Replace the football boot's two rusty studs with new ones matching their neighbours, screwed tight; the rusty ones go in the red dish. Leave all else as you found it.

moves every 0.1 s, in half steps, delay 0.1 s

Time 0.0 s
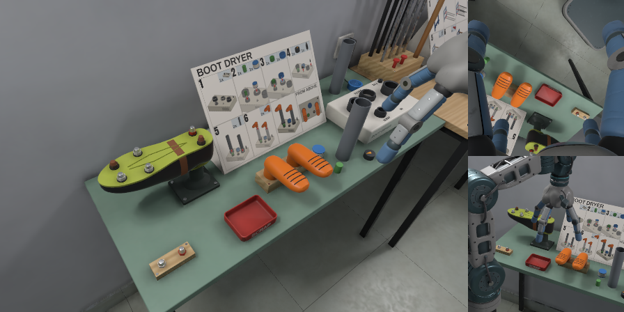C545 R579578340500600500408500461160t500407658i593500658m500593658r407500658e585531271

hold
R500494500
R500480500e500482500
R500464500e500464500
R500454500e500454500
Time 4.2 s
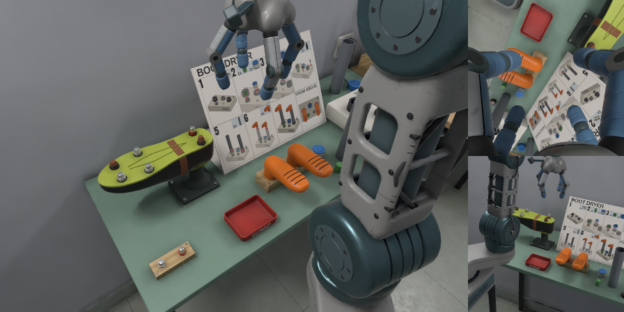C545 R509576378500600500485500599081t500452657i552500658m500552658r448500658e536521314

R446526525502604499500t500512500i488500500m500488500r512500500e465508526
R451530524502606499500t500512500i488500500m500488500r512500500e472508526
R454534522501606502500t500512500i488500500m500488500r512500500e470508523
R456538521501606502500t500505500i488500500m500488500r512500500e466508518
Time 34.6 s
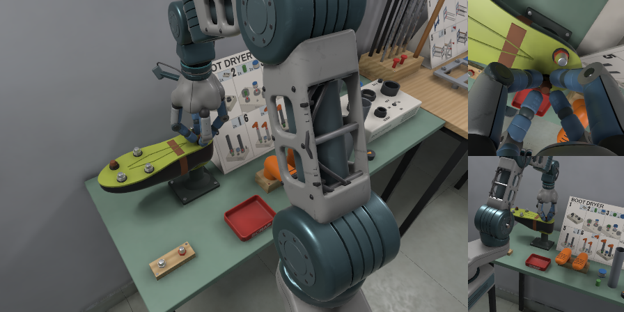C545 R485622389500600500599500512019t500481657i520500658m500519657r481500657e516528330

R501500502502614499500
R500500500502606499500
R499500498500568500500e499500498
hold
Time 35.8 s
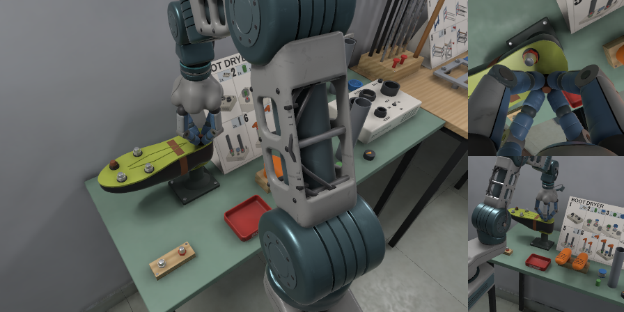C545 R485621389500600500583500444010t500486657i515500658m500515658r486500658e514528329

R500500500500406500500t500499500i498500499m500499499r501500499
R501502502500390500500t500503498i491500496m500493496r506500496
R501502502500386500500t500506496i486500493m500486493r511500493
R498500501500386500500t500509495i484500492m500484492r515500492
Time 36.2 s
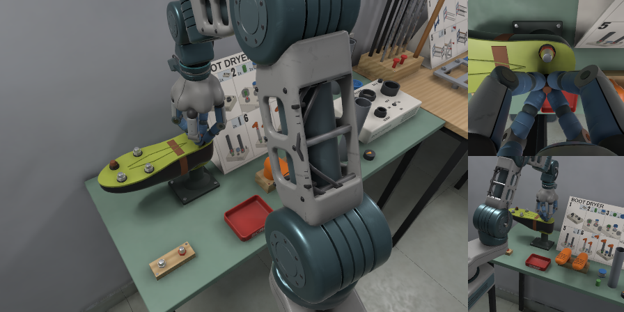C545 R485621389500600500600500505009t500486657i514500657m500514657r487500657e516528330

R498500501500386500500
R498500501500384500500
R498500501500384500500
R498500501498386501500
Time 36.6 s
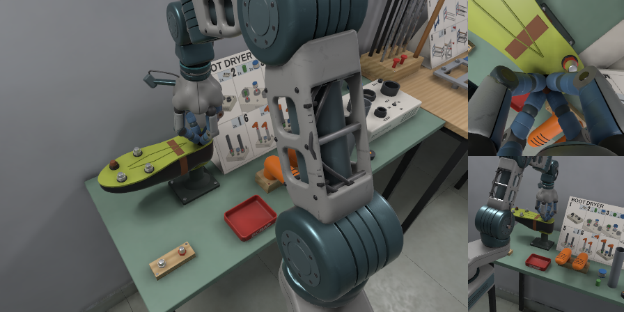C545 R485621389501600500563499578007t500487656i513500657m500513657r487500657e518529331

R498500501498386501500e516506508
R498500501500386500500
R498500501500386500500
R498500501500386500500
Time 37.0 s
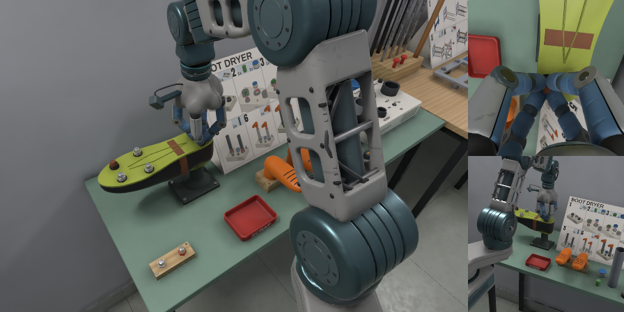C545 R485621389500600500475500597007t500487656i513500657m500513657r487500657e521530332

R498500501500386500500
R497500500500386500500
R497500500500386500500
R497500500500384500500
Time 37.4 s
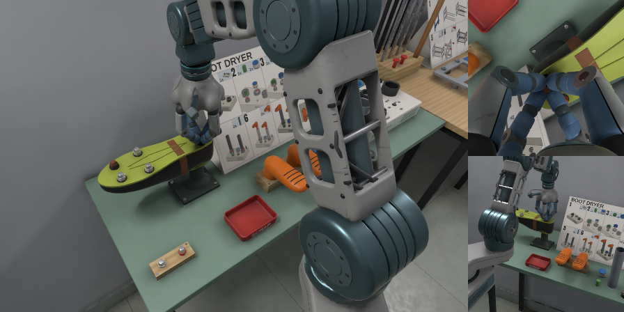C545 R485621389500600500417500556007t500487656i514500657m500513657r488500657e522530333

R497500500500384500500
R497500500500386500500
R499500498500386500500e511510504
R499500498500386500500
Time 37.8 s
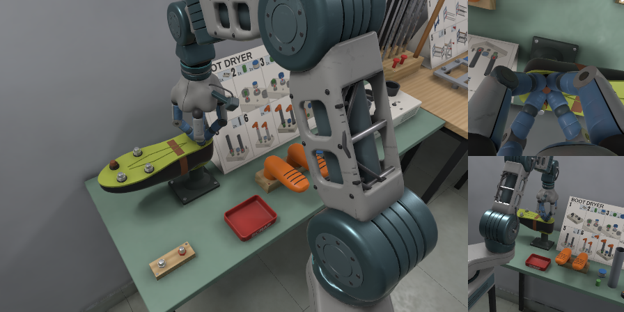C545 R485621389500600500403500475007t500487656i514500657m500513657r488500657e524532333

R499500498500386500500
R499500498500386500500
R500500500500386500500
R500498500500386500500
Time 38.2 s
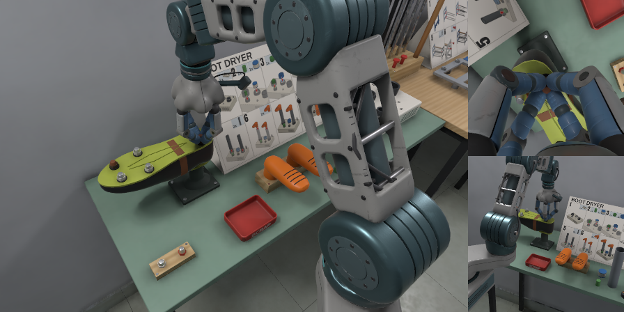C545 R485621389500600500463500407007t500487656i514500657m500513657r488500657e525533334

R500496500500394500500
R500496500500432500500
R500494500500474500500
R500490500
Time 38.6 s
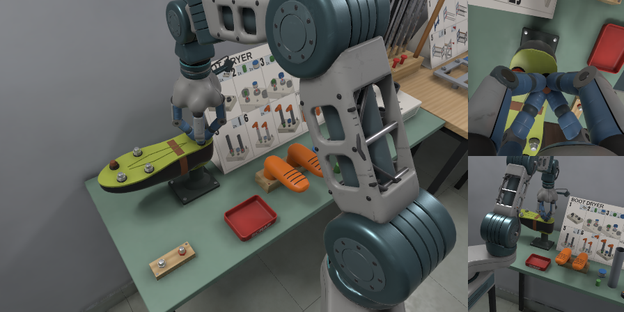C545 R484620389500600500513500401007t500487656i514500657m500513657r488500657e526534334

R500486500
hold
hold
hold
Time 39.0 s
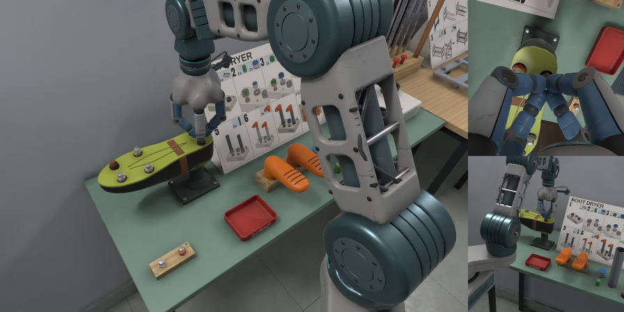C545 R485619389500600500513500401002t500489655i510500656m500511656r490500656e526533333

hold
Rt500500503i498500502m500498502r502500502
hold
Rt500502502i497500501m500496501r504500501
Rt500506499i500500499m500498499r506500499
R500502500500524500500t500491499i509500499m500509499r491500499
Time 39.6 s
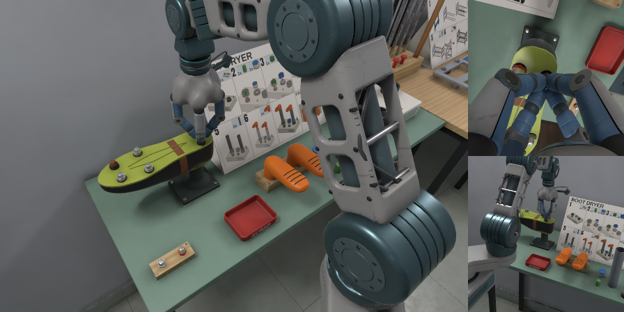C545 R485618389500600500513500401004t500489659i512500659m500512659r489500660e526533333

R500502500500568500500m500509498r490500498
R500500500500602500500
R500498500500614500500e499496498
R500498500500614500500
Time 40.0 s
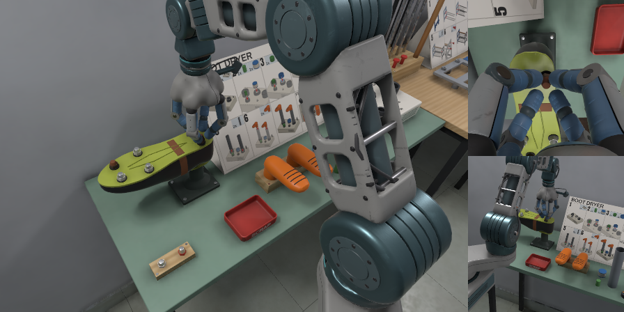C545 R484619389500600500451500413022t500480658i520500658m500520657r480500658e525532333

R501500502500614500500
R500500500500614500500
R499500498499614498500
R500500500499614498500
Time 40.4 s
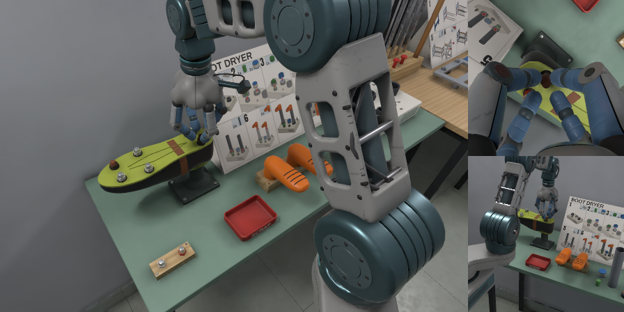C545 R485619389500600500403500477022t500479658i520500658m500521657r479500658e524531332

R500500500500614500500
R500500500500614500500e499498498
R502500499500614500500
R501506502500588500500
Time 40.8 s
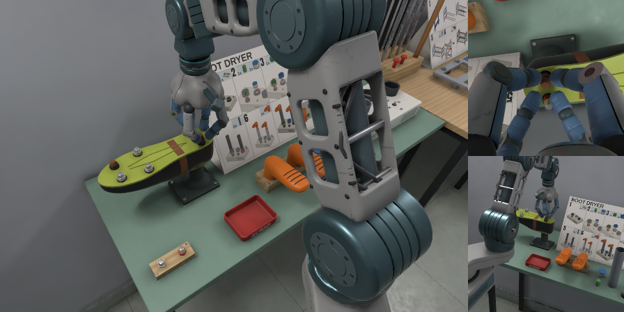C545 R485619389500600500412500548022t500479658i520500658m500521657r479500658e523530332

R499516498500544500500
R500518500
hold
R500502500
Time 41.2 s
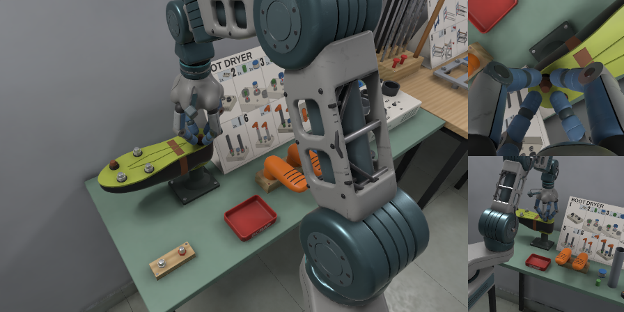C545 R485621389500600500431500572022t500479658i520500658m500521657r479500658e522530333

hold
hold
R500500500500496500500t500505500i494500500m500495500r505500500
R500500500500492500500
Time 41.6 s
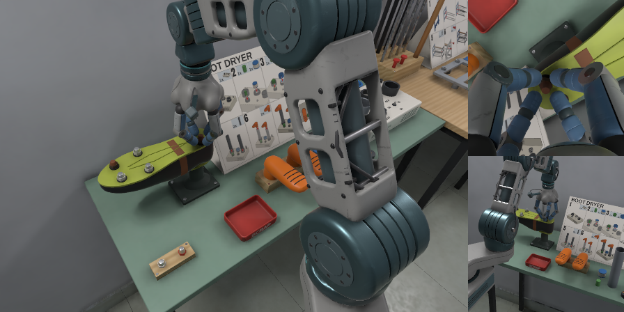C545 R485621389500600500429500571018t500482658i518500658m500519657r481500658e522530333

R500500500500486500500t500505500i494500500m500495500r505500500
R500500500500474500500t500505500i494500500m500495500r505500500
R502500499500442500500t500505500i499500499m500495500r505500500
R502502499500410500500t500500499m500495500r501500500
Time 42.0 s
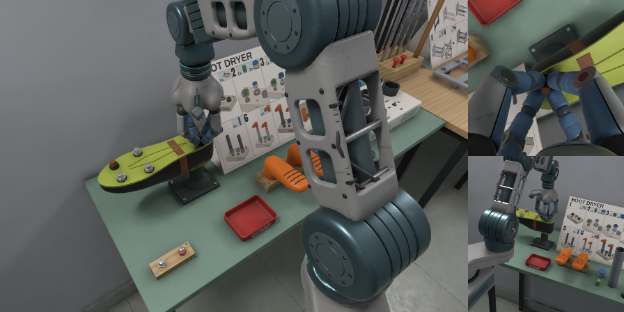C545 R485621389500600500415500553010t500486658i514500659m500515658r485500658e523531333

R500502500500396500500t500504498i493500497m500496498r506500497
R499502498500392500500t500506496i488500495m500490494r510500494
R500502500500392500500t500507497
R500500500500392500500t500507497r510500495
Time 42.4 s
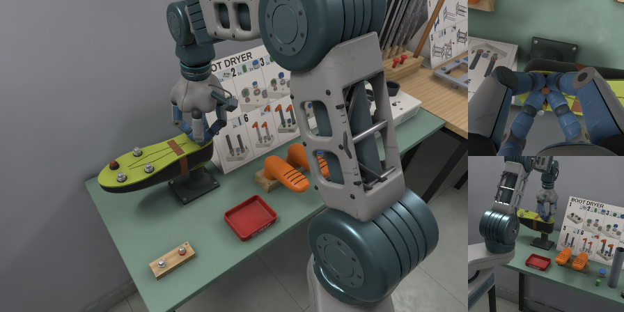C545 R485621389500600500402500479008t500486657i513500658m500513657r486500657e524531333

R500500500500390500500t500507496i489500494m500490494r511500494
R500500500500390500500t500508496i488500494m500489494r512500494
R500500500500392500500t500509496i487500493m500488493r513500493
R498500501500392500500t500509496i486500493m500487493r515500492e510510503
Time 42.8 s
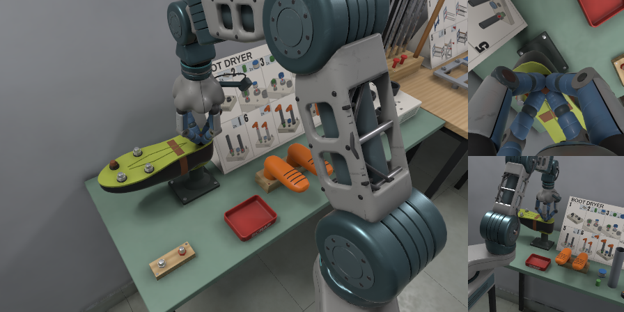C545 R485621389500600500455500411007t500487657i512500657m500513657r486500657e525532333

R497498500500390500500t500509495i485500492m500486492
R499498498500398500500
R497498500500434500500
R499494498
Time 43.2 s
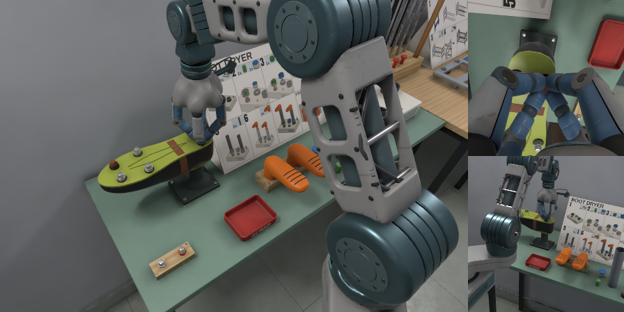C545 R485621389500600500510500401006t500487657i512500657m500512656r486500657e526534334

R499490498
R499486498
R497486500501500502500
hold
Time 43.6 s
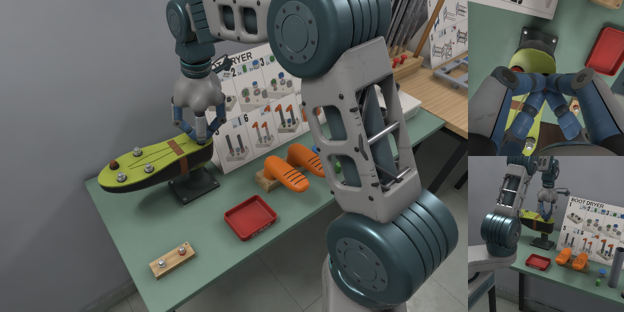C545 R485619389500600500513500401005t500487657i511500657m500512656r487500657e526533333

R500496500
hold
hold
hold
hold
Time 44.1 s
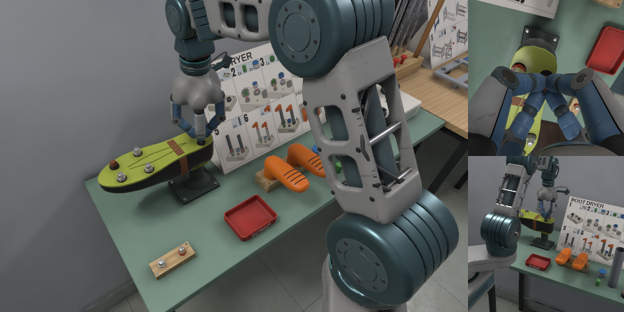C545 R485619389500600500513500401005t500487657i511500657m500512656r487500657e526533333

R501500502i487500493m499488494r515500492
hold
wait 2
R502484499500502500500
R506468495500510500500
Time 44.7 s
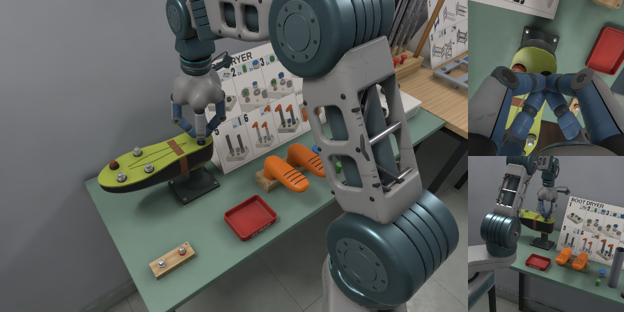C545 R485619389500600500512500401005t500488657i511500657m500512656r487500657e527533333

R523466480500540500500
R541476464500572500500
R554486452500594500500
R559494449499604498500i487499493m499488493r516499491
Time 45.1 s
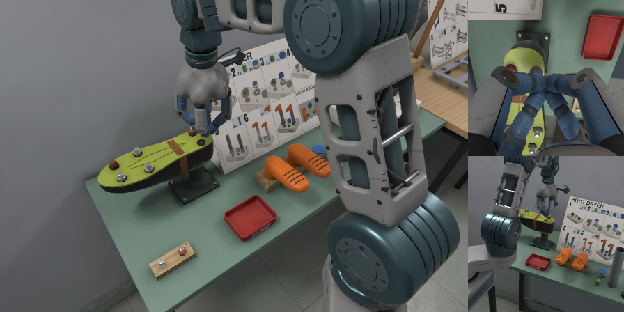C545 R491613384500600501476500403005t500487657i511500657m500512656r487500657e534527326

R561498447499608498500
R561500447500608500500i487499493m499488493r516499491
R562502446498608501500i487499493m499488493r516499491
R561508447497606500500i487499493m499488494r516499491e548488457
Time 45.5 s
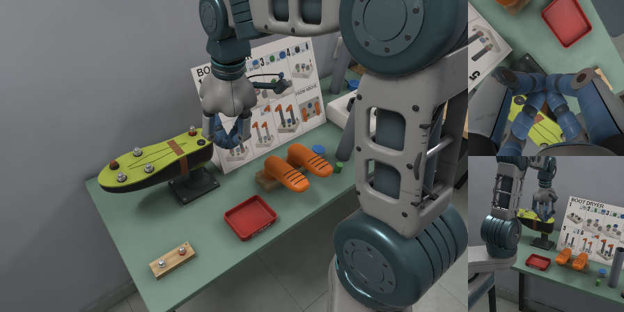C545 R505612371500600501410500457005t500487657i511500657m500511656r487500657e544522314

R555532454497598500500i487499493m499488494r516499491
R547560460497584500500i487499493m499488494r516499491
R528586477497552500500i487499493m498488493r516499491
R511600492500522500500i487499493m498488493r516499491
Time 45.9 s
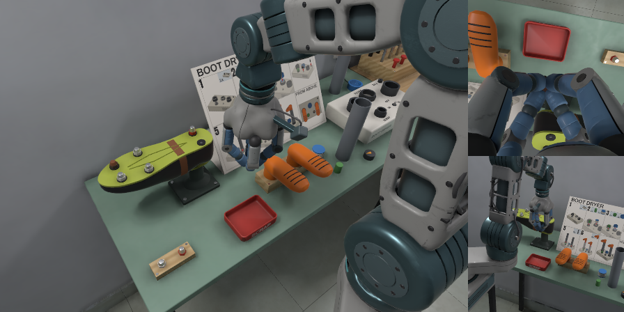C545 R515624363500600500401500514005t500487657i511500657m500512656r487500657e548521311

R502604499i487499493m498488493r516499491
R500596500i487499493m498488493r516499491
R500578500500498500500i487499493m498488494r516499491
R500558500i487499493m498488494r516499491
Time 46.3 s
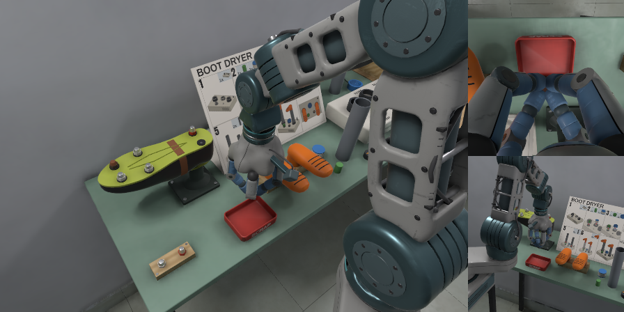C545 R515642362500600500401500517005t500487657i511500657m500511656r487500657e541525322

R500530500i487498493m498488494r516499491
Ri487498493m498488493r516499491
R500500500i487498493m498488493r516498491
Ri487498493m498488493r516498491
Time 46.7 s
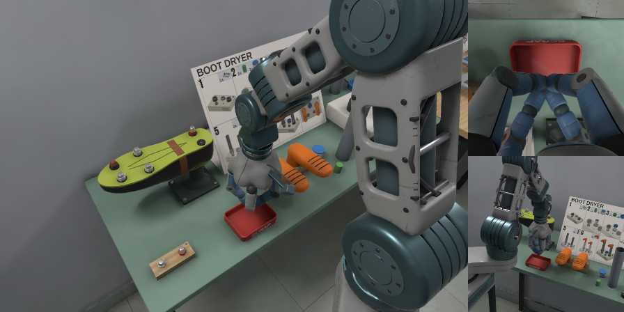C545 R515648362500600500401500516005t500487657i511500657m500511656r487500657e539526324

Ri487498493m498488493r516498491
Ri487498493m498488494r516498491
R499500498i487498493m498488494r516498491
R494508495i487498493m498489494r516498491
R488518491i488498493m498488493r517498490
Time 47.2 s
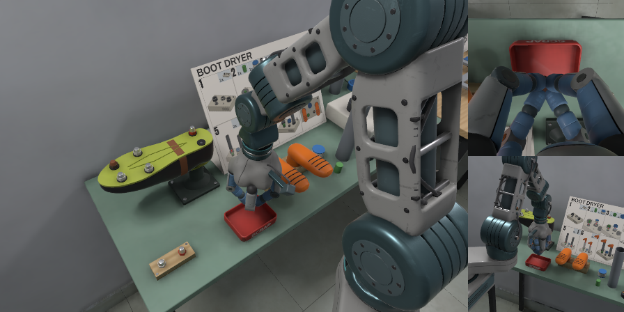C545 R515648362500600500401500516005t500487657i511500657m500511656r487500657e539527325

R486530491i488498493m498488493r517498490
R487538492i488498493m498488493r517498490
R491542494i488498494m498489494r516498491
R496540498i488498494m498489494r516498491
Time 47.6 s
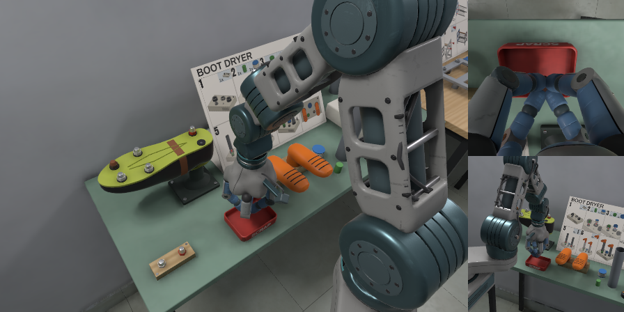C545 R512655361500600500401500516005t500487657i511500657m500511656r487500657e534530329

R500532500i488498494m498489494r517498491
R500522500i487498493m498489494r517498491
R500510500i487498493m498489494r517498491
Rt499508496i487498493m498489494r516498491
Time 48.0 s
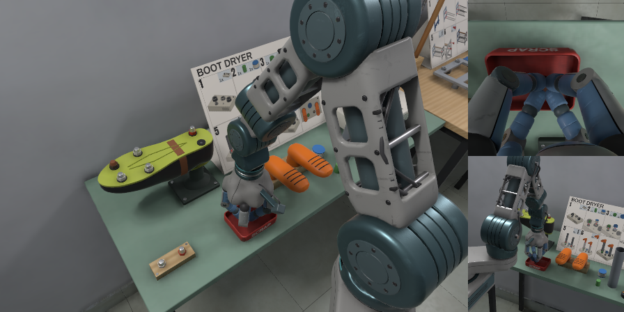C545 R512661360500600500401500516005t500487657i511500657m500511656r487500657e532532332

Rt499509496i487498493m498489494r516498491
Ri487498493m498489494r516498491
Ri488498493m498489494r516498491
Rt500504498i494499497m499494497r508499496
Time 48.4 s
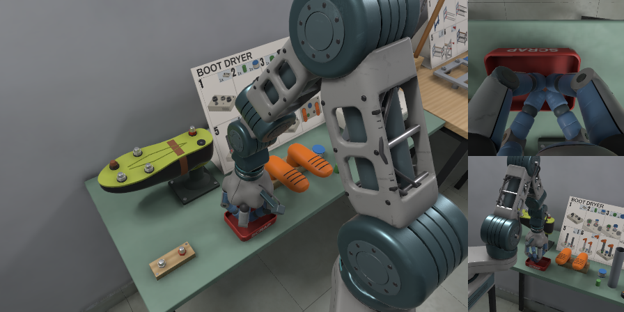C545 R512661360500600500401500516005t500487657i511500657m500511656r487500657e532532332

Rt500500499i500500501m500499500r501500500
Rt500498500i502500500m500502500r498500500
Rt500496500i504500500m500504500r496500500
Rt500490500i513500499m500511500r490500499
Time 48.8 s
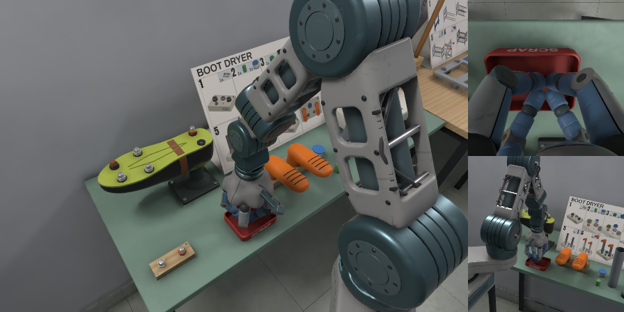C545 R512661360500600500401500516009t500486657i513500658m500513657r485500657e532532332

Rt500488500i513500499m500512500r488500499
Rt500493500i508500499m500508500r493500500
Ri503500501m500504501
R500492500i500500501m500501501
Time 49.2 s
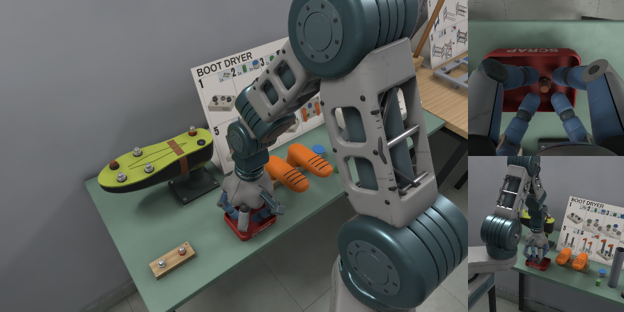C545 R512661360500600500401500516030t500475657i525500657m500524657r475500657e531532332

R500478500t500501501
R495460496
R488444491500498500500
R467448480500494500500
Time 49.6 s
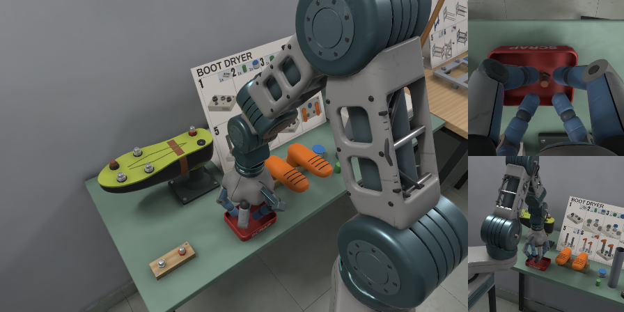C545 R511653360500600500401500516030t500476658i525500658m500525658r475500657e534528327

R440470463500490500500
R420490450499488498500
R415498446499488498500
R417500445500488500500
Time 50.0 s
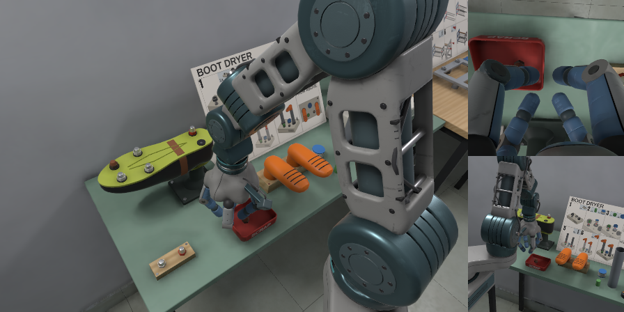C545 R496649350501600500400501508030t500476658i525500658m500525658r475500657e527526321

R417500445498488501500e455506483
R419504448498488501500
R431512454500488500500
R448522467500492500500
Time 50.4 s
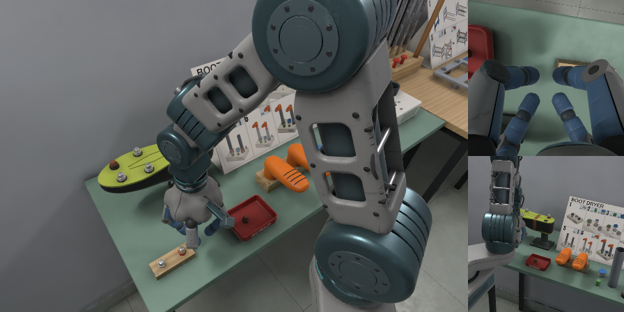C545 R481650341500600500400500500030t500476658i525500658m500525658r475500657e517528318

R475532484
R495528496500498503500
hold
R500502500
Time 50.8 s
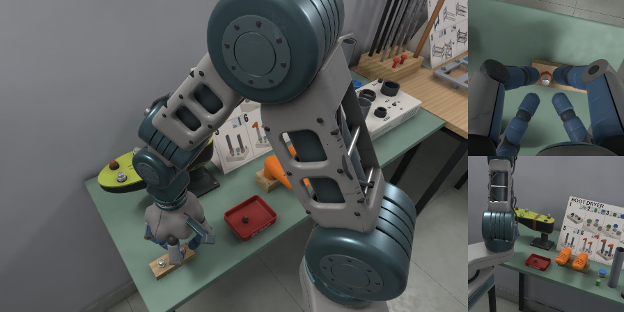C545 R476655338500600500400500497030t500476658i525500658m500525658r475500657e511530319

hold
hold
R501512502t500506500i494500500m500495500r504500501
R501522502
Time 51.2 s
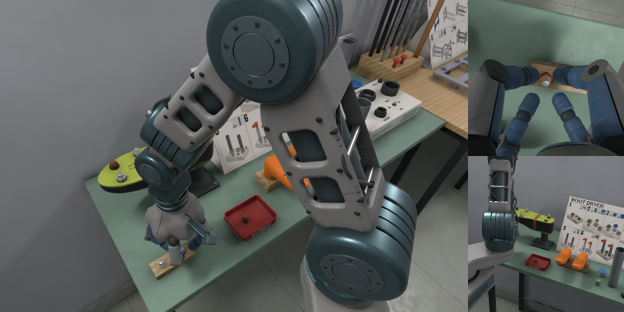C545 R476656338500600500400500497028t500477658i524500658m500524658r476500657e511530319

R500522500t500506500i494500500m500495500r505500500
R500514500t500506500i494500500m500495500r506500500
Rt500506500i494500500m500495500r506500500
Rt500506500i494500500m500495500r506500500
